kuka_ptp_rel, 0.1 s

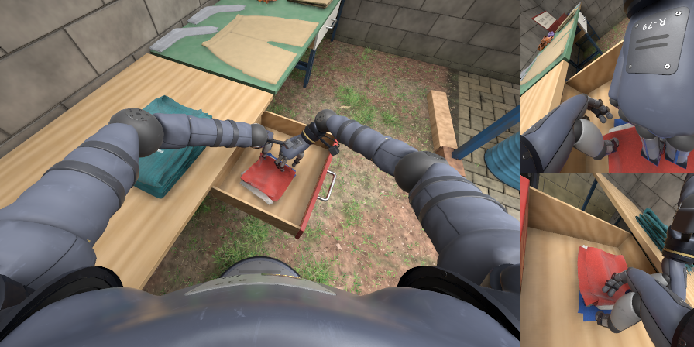R joints 55 24 -76 53 108 -70 -97, 535 -110 717, -2 6 -100, -35 93 7, 36, tips 15 21 124, 23 73 125, 6 72 125, -10 40 66, -21 39 60. L joints 73 6 -115 65 45 -42 74, 602 -25 717, -5 2 -100, -96 27 5, 36, tips 15 -21 124, 24 -72 125, 6 -72 125, -10 -40 66, -21 -39 59. Torso joints 685. Base. Head 0 60. Camera 117 0 1380, 50 0 -87, 0 -100 0

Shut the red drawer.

R: PTP_REL {A1 0.13, A2 -0.13, A3 0.11, A4 -0.58, A5 0.10, A6 -0.30, A7 -0.37}
L: PTP_REL {A1 -0.10, A2 -0.11, A3 0.13, A4 -0.34, A5 -0.25, A6 0.30, A7 0.08}
L: GRIP(35.8)
